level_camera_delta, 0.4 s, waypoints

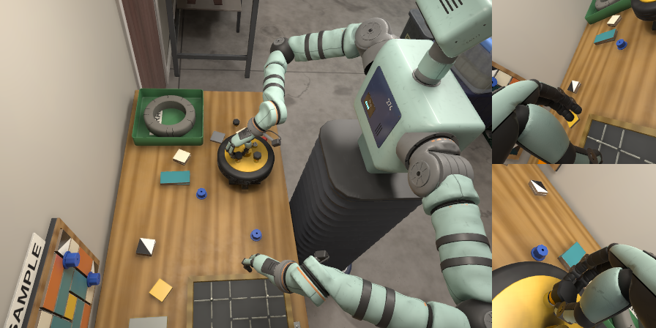R 55 892 644, 1 100 0, -98 1 -21, 21, tips 12 23 104, 20 58 105, 5 55 105. L 110 795 219, 0 100 0, 86 -1 -51, 47, tips 13 -9 105, 20 -69 106, 6 -69 105. Base. Camera 1898, 7 83 56, 100 -9 0

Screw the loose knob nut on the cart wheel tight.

R500499497501583500485t501505499i500498499m500498499 L499501499500500500501t500500500i500500500m500501500 B500500500
